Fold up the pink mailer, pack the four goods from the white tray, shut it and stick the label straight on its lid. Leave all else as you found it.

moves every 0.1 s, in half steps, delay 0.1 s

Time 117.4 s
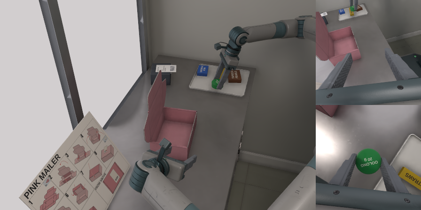C538 R561737585470595497492500600058e665675611 L512707441541549577588500453081e540663326

R389492361499524502500
R389494361499524502500
R388496359502524501500
R388500359502526501500
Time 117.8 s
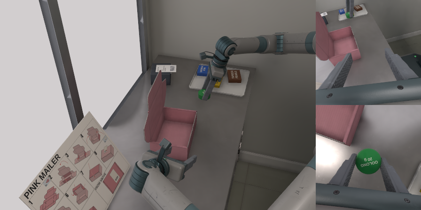C538 R542737562469595501506501600058e639691603 L512707441541549577588500453081e540663326

R388504359502526501500
R396516368499524502500
R411528386499520502500
R443526423
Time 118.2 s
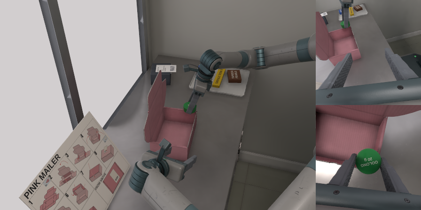C538 R523738540470595506520500598058e611700586 L512707441541549577588500453081e540663326

R472516461
hold
hold
hold
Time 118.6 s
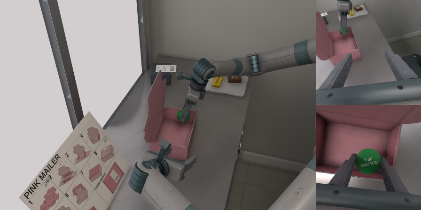C538 R518741532470595507524500597058e602703577 L512707441541549577588500453081e540663326

hold
hold
hold
R505498503
hold
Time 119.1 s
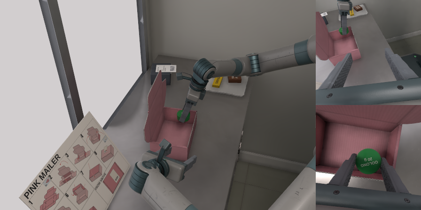C538 R518741532470595507523500597058e603703577 L512707441541549577588500453081e540663325

hold
hold
hold
R502536501
R502574501e517524491
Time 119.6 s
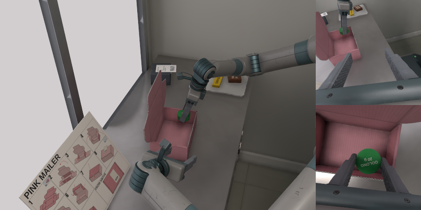C538 R518741532470595507523500597058e603703577 L512707441541549577588500453081e540663326

R503608502e526536487
R503610502500502500500
R503588502
R503558499
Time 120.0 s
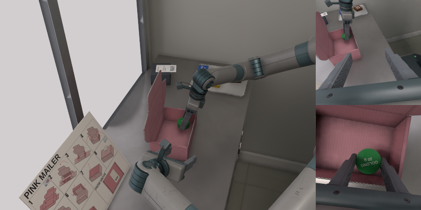C538 R518756533470595507524500597058e607708575 L512707441541549577588500453081e540663326

R502530501
hold
hold
R502500501500500500511
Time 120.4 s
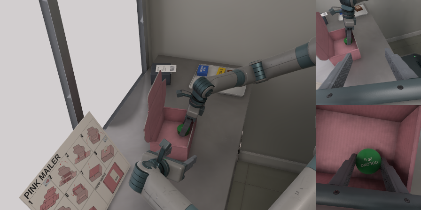C538 R518763533470595507524500597058e609711574 L512707441541549577588500453081e540663326

R502500501
hold
hold
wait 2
R503450499
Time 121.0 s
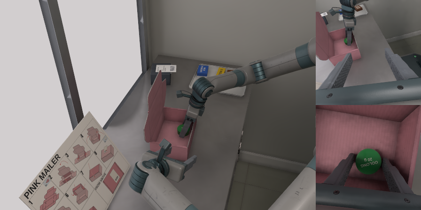C538 R518764533470595507524500597069e609711574 L512707441541549577588500453081e540663326

R503402502
R503364506
R508364518
R518396557500498500500e501446549
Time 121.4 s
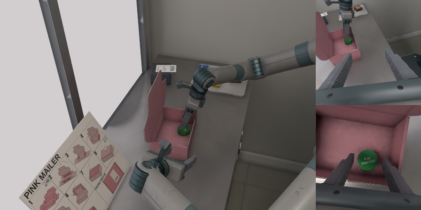C538 R518747533470595507524500597069e605705577 L512707441541549577588500453081e540663326

R530434603500498500515
R542468647
R549484667500498500529
R550492673500498500500
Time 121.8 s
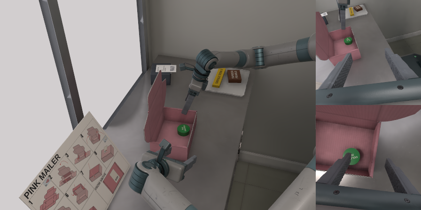C538 R523738553470595507523500597100e614698589 L512707441541549577588500453081e540663326

R549494667500498500500
R545498665500498500500
R546500663
R547502666500498500500
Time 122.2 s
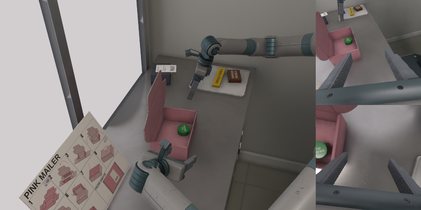C538 R531738580470595506522500598100e631691600 L512707441541549577588500453081e540663325

R548500669502498501500
R549502670502498501500
R549502670502498501500
R549500670
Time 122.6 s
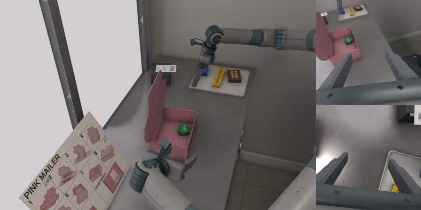C538 R537739604470595506520500598100e641686605 L512707441541549577588500453081e540663326

R549500667
R549500667502498501500e523468516
R549502667e509470512
R547502666
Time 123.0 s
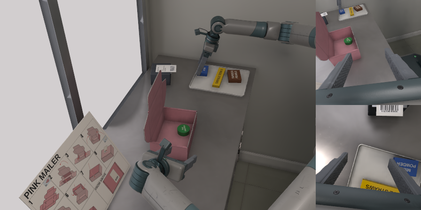C538 R546739635470595505519501598100e649679609 L512707441541549577588500453081e540663326

R545510658502498501500
R537540628
R527568592
R516566551
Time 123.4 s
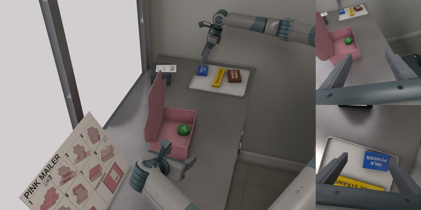C538 R552743657469595505518501598100e647677610 L512707441541549577588500453081e540663326

hold
R504514505
hold
hold
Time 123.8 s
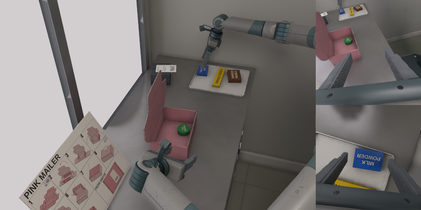C538 R553750661469595505518500598100e644680609 L512707441541549577588500453081e540663326

hold
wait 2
R499496495
hold
hold
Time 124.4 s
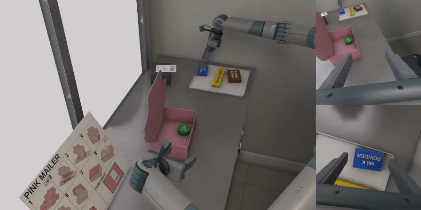C538 R553750661469595506518500598100e644680608 L512707441541549577588500453081e540663326

hold
hold
R502526501500502500500
R501552503500504500500
R502570501
